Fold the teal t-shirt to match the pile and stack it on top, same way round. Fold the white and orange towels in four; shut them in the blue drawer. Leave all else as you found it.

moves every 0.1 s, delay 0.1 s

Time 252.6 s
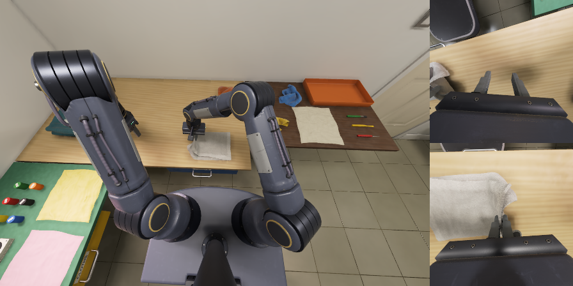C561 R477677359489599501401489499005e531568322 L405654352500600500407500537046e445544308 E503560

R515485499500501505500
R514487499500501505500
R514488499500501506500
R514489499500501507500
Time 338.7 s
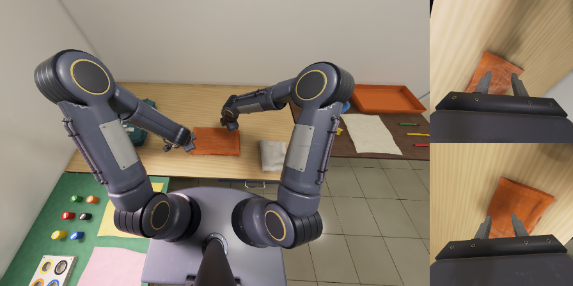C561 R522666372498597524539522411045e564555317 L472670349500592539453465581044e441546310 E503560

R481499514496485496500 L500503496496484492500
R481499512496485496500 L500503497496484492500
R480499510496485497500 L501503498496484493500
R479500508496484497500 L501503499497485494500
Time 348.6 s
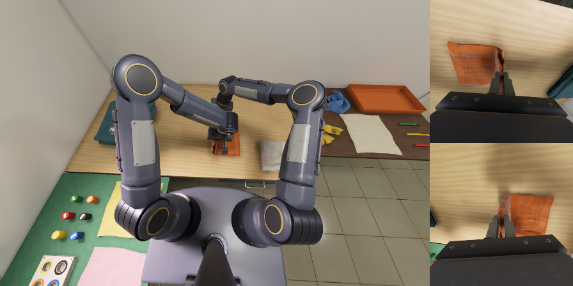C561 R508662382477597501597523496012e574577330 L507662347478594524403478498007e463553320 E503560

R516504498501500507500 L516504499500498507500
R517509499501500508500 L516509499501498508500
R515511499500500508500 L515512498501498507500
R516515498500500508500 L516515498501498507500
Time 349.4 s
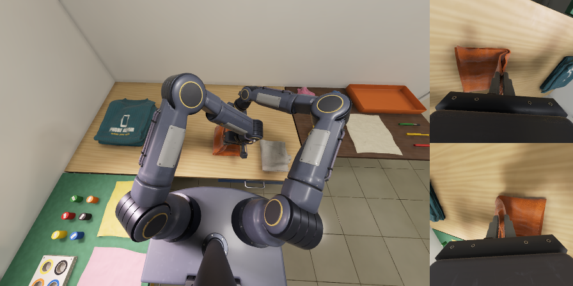C561 R521670382456590502590544496012e594586326 L520669346457587524410458493006e487566323 E503560

R514514499500500507500 L513514499501498507500
R513513499500500507500 L514514499501498507500
R513513499500500507500 L513513498501498507500
R511512499501500507500 L511512498500499507500
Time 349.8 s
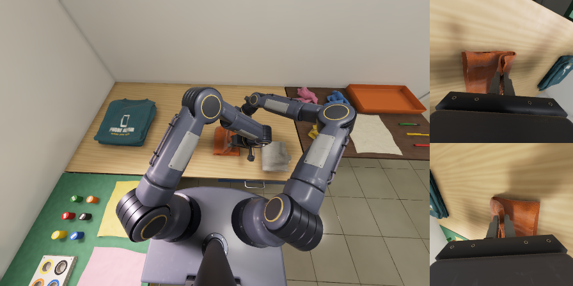C561 R527676381447585502585553496012e602594323 L526676346448582523415449491006e498576323 E503560

R510511498501500507500 L510511498500499506500
R509510498500500506500 L509510499500499505500
R508509498500500505500 L508509499501499504500
R507508499500500504500 L507508499501499504500
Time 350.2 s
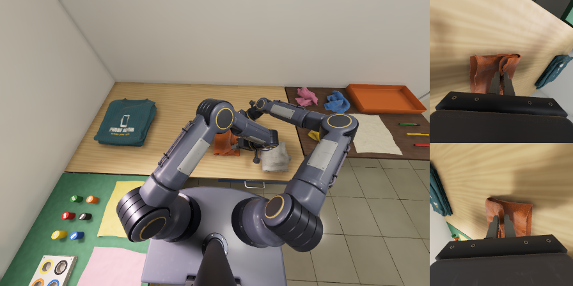C561 R532681381438579502579562497012e609604320 L531681346440577521420440489006e508587321 E503560

R507507499501500504500e510520493 L507507499501499504500
R506506499501500503500e509522494 L506507499500499504500
R505506499500500503500e508520495 L505506499500499503500
R502503499 L502503499500499502500
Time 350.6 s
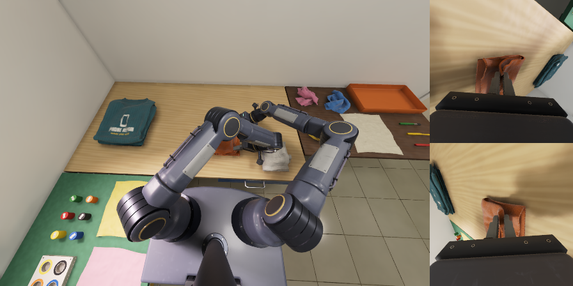C561 R535683381435576503576565497012e612609318 L534683346435573521424436487006e512591319 E503560

R500502499
hold
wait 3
R498499499
hold
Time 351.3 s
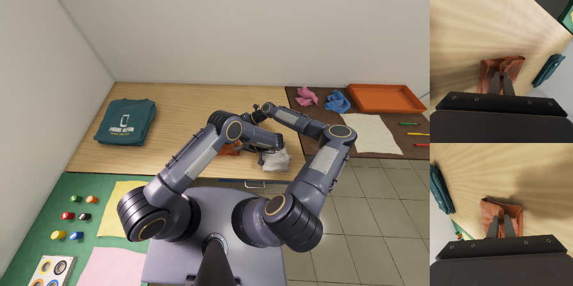C561 R536684381433574503574567497012e613611317 L534684346434572520425435487006e513594319 E503560

hold
hold
R500501499 L501502499
R500503499e501510498 L503504499e501505499
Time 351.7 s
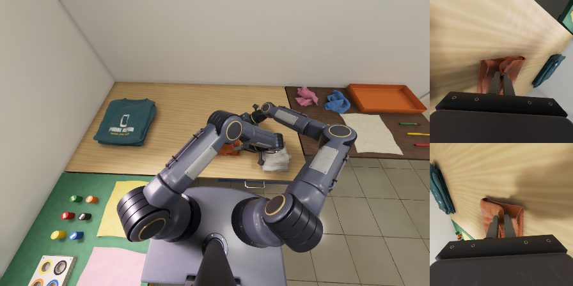C561 R536684381433575503574567497012e613611317 L534684346434572520425435487006e513594319 E503560

R501504499e502513498 L504505499500500501500e507509496
R501504499e502512497 L504504499
R500503499e501507498 L503504499
R499502499e499505501 L502502500
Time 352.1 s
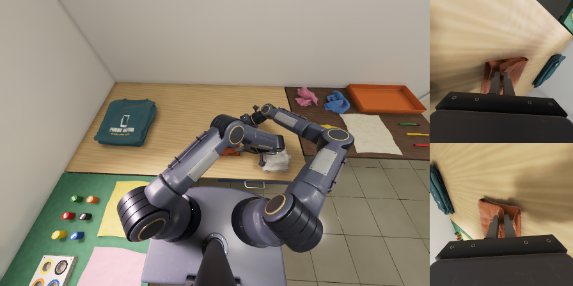C561 R536687381433574503574567497012e614616317 L536688346433571520426434487006e515597318 E503560

Re499502501 L501502499
R500500500 L501501499500500501500
L500500499
R499500499
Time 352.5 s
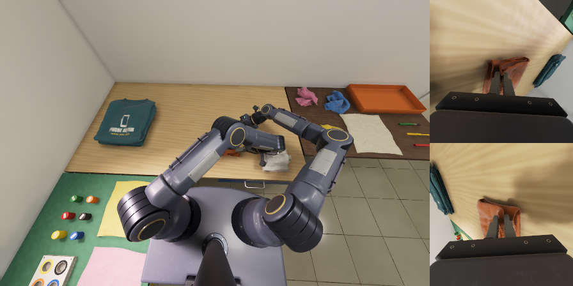C561 R536688381433575503574567497012e614617317 L537688346432571520426434487006e516599317 E503560

hold
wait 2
R500498499500500500510 L499499499501500500504
R500498499500500500514 L500498499501500500515
R500497499 L500498499500500500500
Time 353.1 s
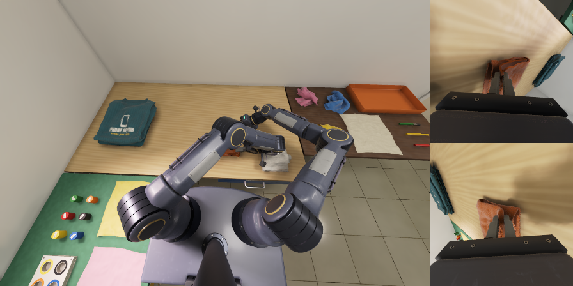C561 R536687381433574503574567497012e614617317 L537688346432571521426434486006e516599317 E503560

R500498499500500500527 L500498499500500500526
R500498499
L500499499
hold
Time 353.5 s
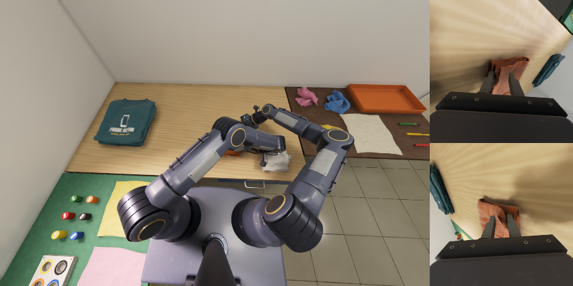C561 R537687381433574503574567497033e614616316 L538688346432571521427434486032e517599317 E503560

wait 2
R500499499
R502498499 L502498499
R505498499 L505497499
R510497499 L510497498
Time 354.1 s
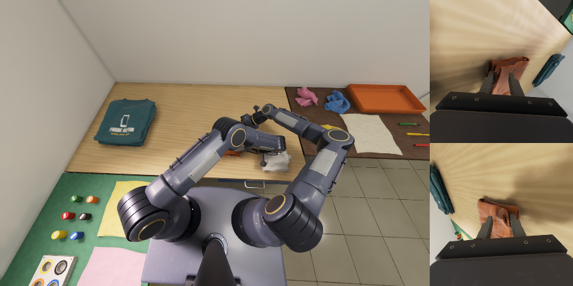C561 R537687381433574502574567497039e614616316 L538688346432571521427433486032e517599316 E503560

R514496499 L514496498
R517494498 L516495497
R518493498 L516494498
R516493498 L513493497
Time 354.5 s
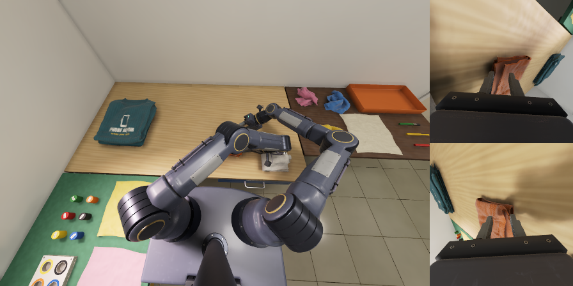C561 R543685381433574503574567497039e617616314 L544686345432571521427434486032e520602314 E503560

R513492499500501499500 L510492498500500499503
R510492499498504496500 L506491498500501495500
R508490499496506492503 L504490497499502491504
R506488499495508490500 L502488497499503489500
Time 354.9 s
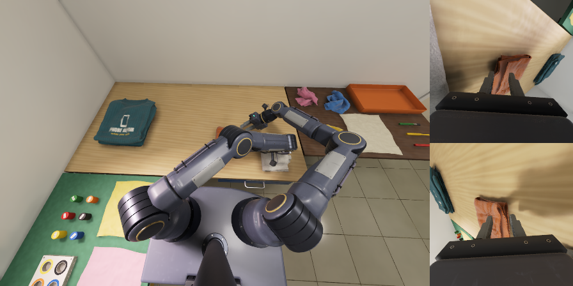C561 R549683380435576503576565494039e619612312 L548683345434572521425435487032e521603312 E503560

R506486499495508489500 L501486496500503489503
R506484499494508490500 L501484495500502489500
R506483499494508490500 L501482495499502489503
R505481499494509489500 L500480495499503489500
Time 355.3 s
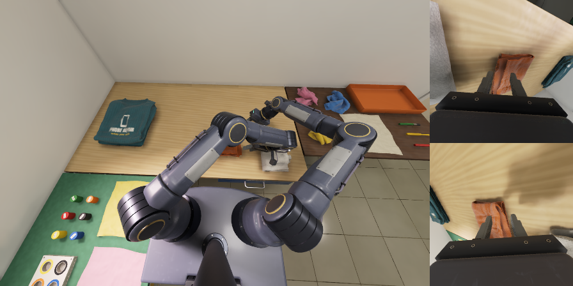C561 R552678380447584504583553481042e617600313 L550678343447582523415448490039e515590316 E503560

R503480499495509489500 L500479494500503489500
R502479498495508490500 L500478493500502489500e480471502
R502479498495508490503 L500478494499502490500e480473501
R500486499497505494500 L499486495499502494500
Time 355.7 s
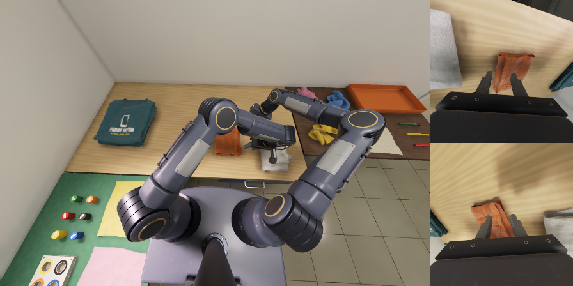C561 R554670380460592503586538467042e612588314 L550670341461589524408462494042e506577318 E503560

L499494498500501498503
hold
hold
hold
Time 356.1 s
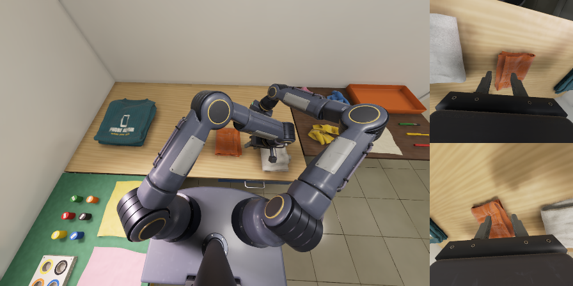C561 R554667380465594502587533462045e609584314 L550666340467591524406467496043e503573318 E503560

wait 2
B499500500
B492503500
B480507500
R498497497500500499500 B465512500
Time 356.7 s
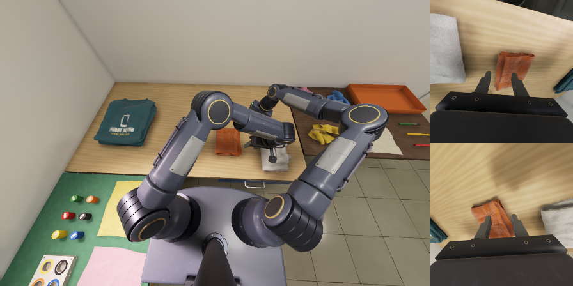C561 R554667380465594502587533462045e609584314 L550667340466591524406466496045e503573317 E503560

B453516500
R499498498 B445520500
B443521501
B445519501
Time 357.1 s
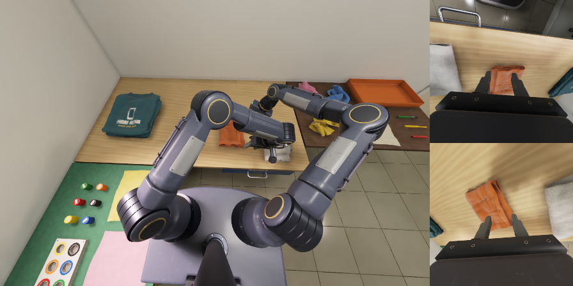C561 R554666380466594502587532462045e609583314 L550666340466591524406466496045e503572317 E503560

B452516500
B463513500
B477508500
hold
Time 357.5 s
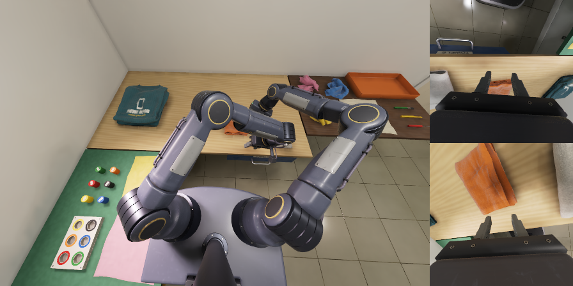C560 R555666381466594502587532462045e609584315 L550666341466591525406466496045e503573318 E503560

hold
hold
hold
hold
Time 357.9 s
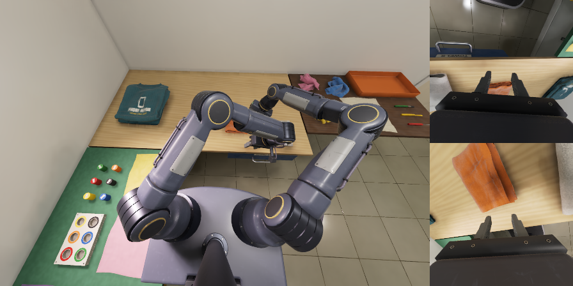C561 R554667380466594502587532462045e609584314 L550667341466591524406466496045e503573317 E503560

R503498498500503499500 L484496501499500497500
R507499498500507499500 L469493506497501495500
R509499496500508498500 L460491509497501494500
R509499494500508498500 L462491508497501494500
